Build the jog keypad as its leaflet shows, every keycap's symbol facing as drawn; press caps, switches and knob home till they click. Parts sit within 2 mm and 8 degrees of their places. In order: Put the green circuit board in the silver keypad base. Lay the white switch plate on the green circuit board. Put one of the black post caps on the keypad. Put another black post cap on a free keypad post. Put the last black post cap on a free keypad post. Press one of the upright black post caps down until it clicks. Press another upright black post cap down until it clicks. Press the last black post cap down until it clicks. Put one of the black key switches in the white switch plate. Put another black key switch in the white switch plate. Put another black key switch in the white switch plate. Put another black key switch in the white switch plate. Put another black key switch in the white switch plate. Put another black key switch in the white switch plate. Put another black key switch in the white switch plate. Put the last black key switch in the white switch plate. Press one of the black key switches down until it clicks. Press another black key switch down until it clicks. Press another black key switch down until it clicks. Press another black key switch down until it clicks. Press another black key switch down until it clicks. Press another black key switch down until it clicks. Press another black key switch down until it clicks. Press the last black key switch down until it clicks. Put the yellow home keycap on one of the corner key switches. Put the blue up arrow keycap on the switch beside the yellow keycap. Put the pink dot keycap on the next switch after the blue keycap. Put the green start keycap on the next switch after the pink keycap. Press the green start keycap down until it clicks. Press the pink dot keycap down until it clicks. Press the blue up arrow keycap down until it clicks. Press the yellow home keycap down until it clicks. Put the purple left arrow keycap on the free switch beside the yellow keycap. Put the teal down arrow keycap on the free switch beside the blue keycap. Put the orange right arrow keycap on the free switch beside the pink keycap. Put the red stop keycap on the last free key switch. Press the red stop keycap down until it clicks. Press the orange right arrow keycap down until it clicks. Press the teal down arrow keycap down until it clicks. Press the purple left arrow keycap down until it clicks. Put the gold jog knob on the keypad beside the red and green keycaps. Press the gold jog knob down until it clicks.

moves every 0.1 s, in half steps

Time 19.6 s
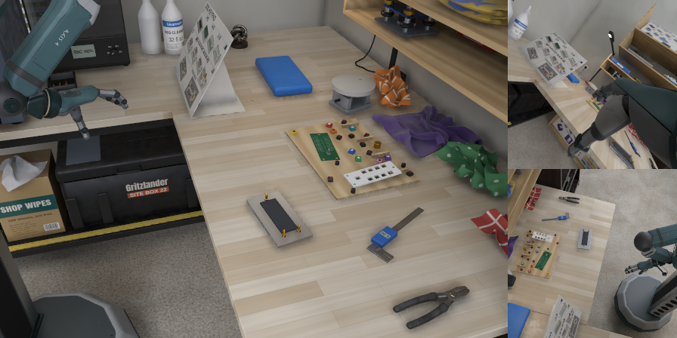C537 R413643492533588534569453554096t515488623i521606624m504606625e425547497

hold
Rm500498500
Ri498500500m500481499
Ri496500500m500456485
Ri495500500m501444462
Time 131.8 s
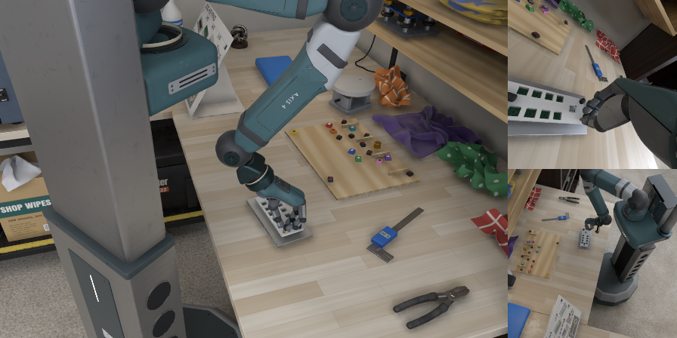C537 R524680437500600500599500488002t515537624i524553625m506556626e543553431

R496508501
R496510501
R500508500
R500508500
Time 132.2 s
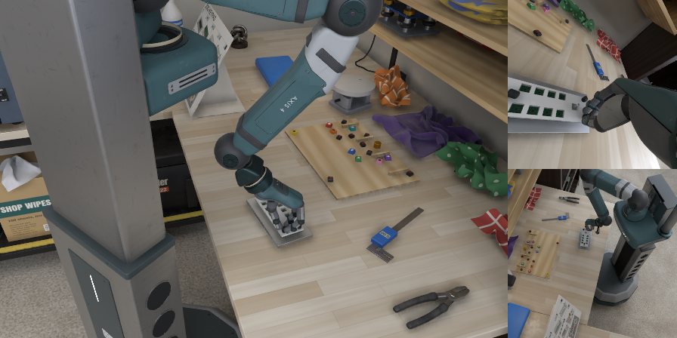C537 R523681437500600500599500488002t515537624i524553625m506555625e543555431

R500508500
R500506500
R500504500
hold
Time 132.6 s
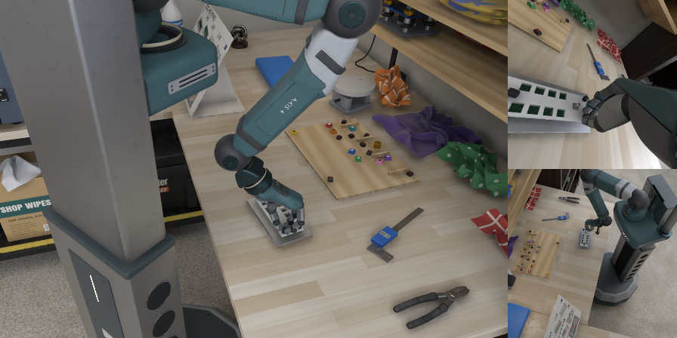C537 R523682437500600500599500488002t515537624i524553625m506555625e543556431

hold
Rt500503499i500499500m500498499
Rt500501500i500499500m500499500
Rt500498500i500502500m500502500
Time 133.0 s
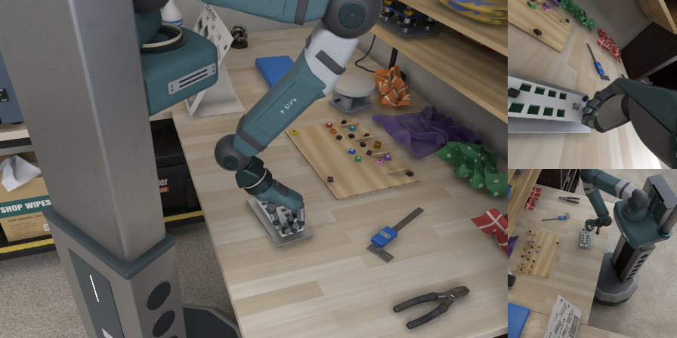C537 R523682437500600500599500488003t515536624i524554626m506556626e543556431

Rt500496500i500504500m500504500
Rt500489499i501512500m500512499
Rt500489500i501513500m500512500
Rt500494500i499510500m500508500
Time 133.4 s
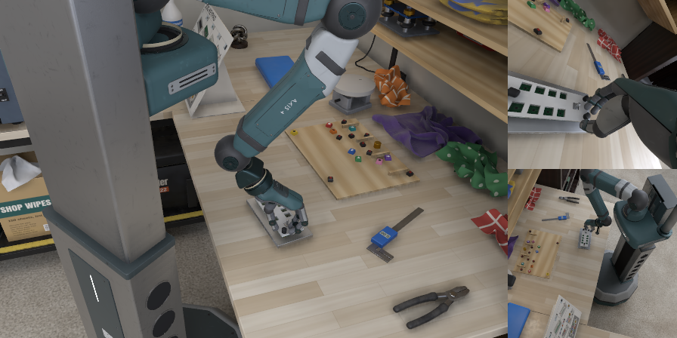C537 R523683437500600500599500488025t515526624i525565625m506567625e543556431

Ri499504500m500502500
Rt500501500i499500500m500499500
Rt500501500
R500494500
R500484500
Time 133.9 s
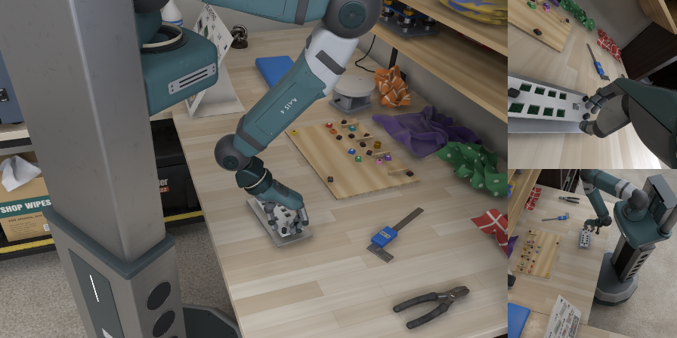C537 R523682437500600500599500488025t515527624i524567625m506567625e543556431

R496472493500504502500
R491464480500508502500
R490468478500510500500
R495482487
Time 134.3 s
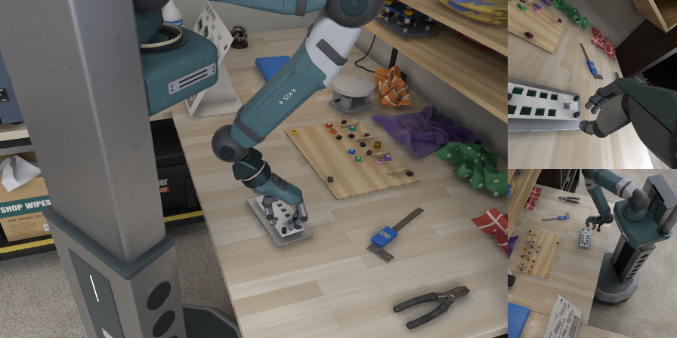C537 R522675434500600500599500483025t515527624i524566625m506567625e543550428

R497496497
hold
hold
Rt500499501i500502501m500499500
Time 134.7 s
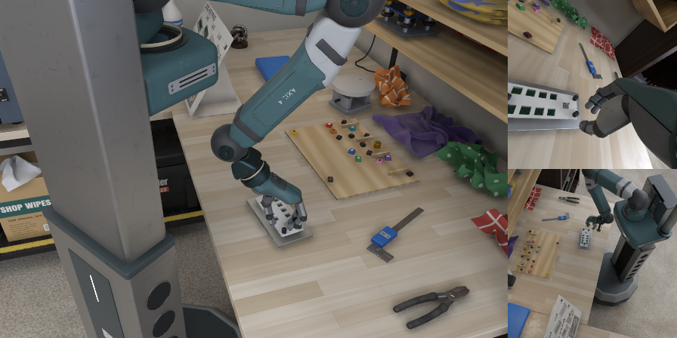C537 R522675434500600500599500483025t515527624i524566625m506567625e542550427

Rt500491502i499512503m499491494
Rt499477502i497525502m499481478
Rt500469500i494530499m499479462
Rt500470497i495527496m499486461
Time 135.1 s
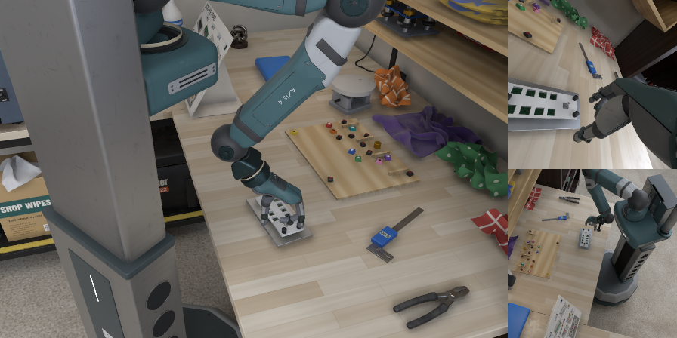C537 R522675434500600500599500483052t515502626i521593627m504546596e542550427

Ri496517496m500496474
Rt500490497m501499489
Rt500496499i497502499m501499494
Rm501499495
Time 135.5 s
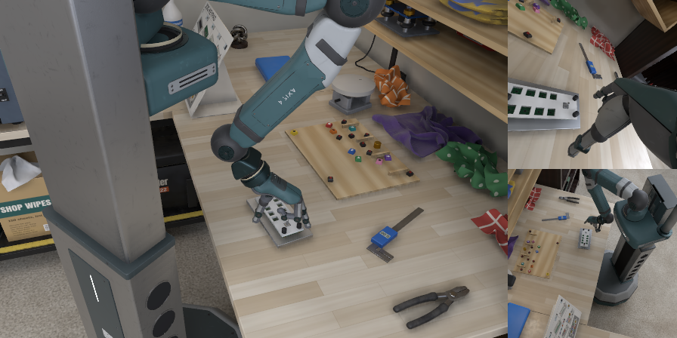C537 R522675434500600500599500483071t515488623i517605624m506543577e542550427

Rt500509501i497496501
hold
Ri500495501
Rt500506500i500495501
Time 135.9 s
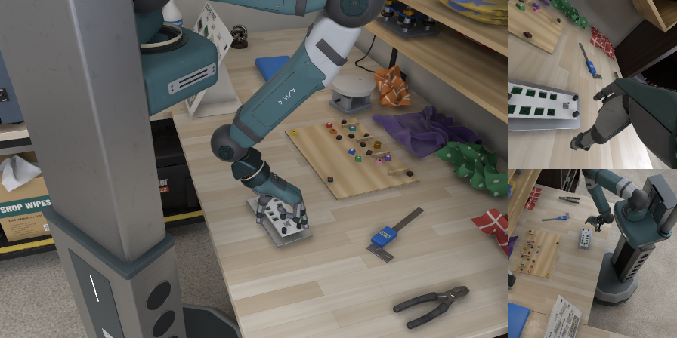C537 R522675434500600500599500483059t515497624i515600625m506543574e542550427

Rt500506500i500495500
Rt500506500i500495500
Rt500506500i500496500
Rt500506500i500496500
Rt500506500i500496500
Rt500505500i500496500
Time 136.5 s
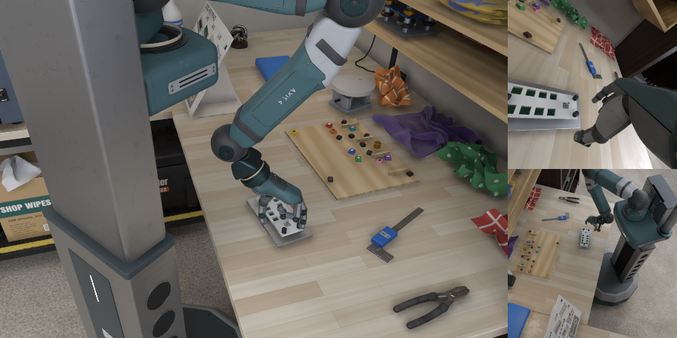C537 R522675434500600500599500483043t515509624i515591626m506543574e542550427

Rt500505500i500496500
Rt500504500i500496500
Rt500504500i500496500
Rt500503500i500496500
Rt500503500i500496500
Rt500503500i500496500
Ri500495500
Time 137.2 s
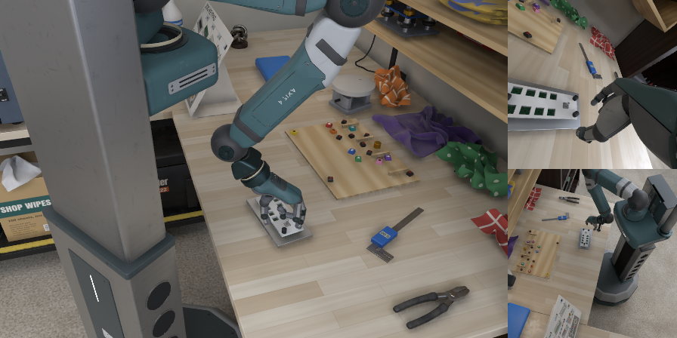C537 R522675434500600500599500483033t515515624i515583626m506543574e542550427

Rt500497500i500495500
Ri500495500
Rt500497500i500495500
Ri500495500
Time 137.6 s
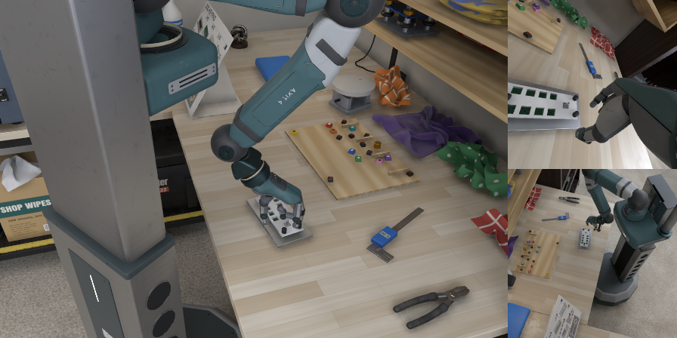C537 R522675434500600500599500483033t515512624i515577626m506543574e542550427

Ri500495500
Ri500495500
Ri500494500
Ri500495500
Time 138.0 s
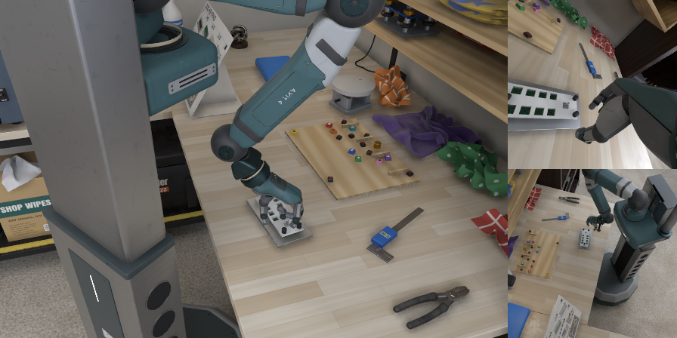C537 R522675434500600500599500483030t515512624i515571626m506543574e542550427

Ri500494500
Ri500494500
Ri500494500
Ri500494500
